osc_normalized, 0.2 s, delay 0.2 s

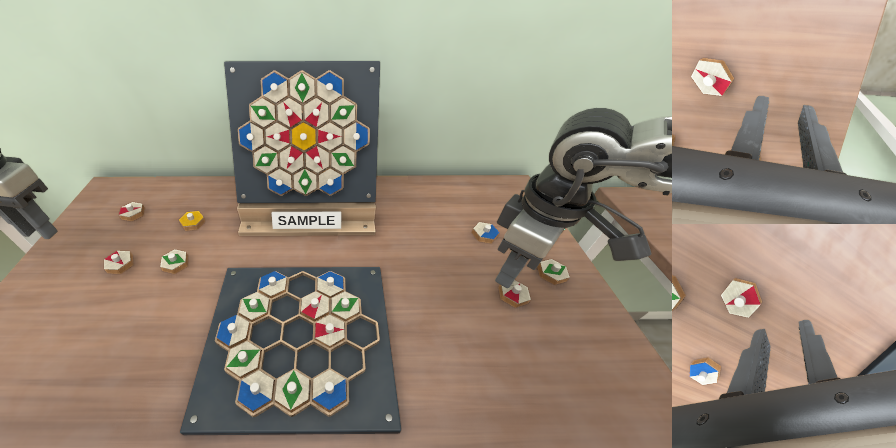R 383 -292 101, 0 0 -100, -64 76 0, 29. L 542 456 99, 0 -1 -100, 25 97 -1, 29. Base. Camera 121 -8 483, 71 -7 -70, -9 -100 0

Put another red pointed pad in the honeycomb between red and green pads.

[0.000, 0.000, 0.000, 0.000, 0.000, 0.000, 0.48, 0.003, 0.007, 0.003, -0.002, 0.001, 0.011, 0.47, 0.000, 0.000, 0.000]
